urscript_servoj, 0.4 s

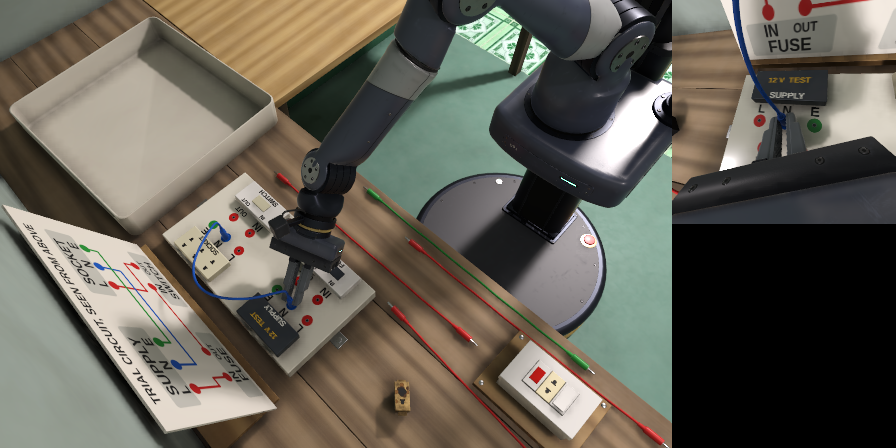R joints 21 61 80 88 27 -118, 671 -127 47, 68 22 -70, 32 -95 0, 9. Torso joints 526. Camera 827 196 853, -33 -39 -86, -70 71 -6
servoj([0.3670, 1.0644, 1.3952, 1.5395, 0.4693, -2.0633])
rq_move(233)
set_torso([0.526])

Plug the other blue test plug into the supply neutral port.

servoj([0.3681, 1.0671, 1.3925, 1.5340, 0.4688, -2.0584])
rq_move(201)
